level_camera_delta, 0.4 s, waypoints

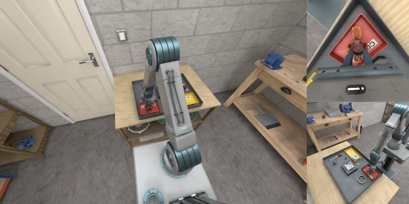R -39 698 504, -1 100 -1, -89 0 46, 30. Base. Camera 757, 0 79 61, 100 0 0

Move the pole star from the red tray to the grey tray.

R501501500500502500524 B500500500
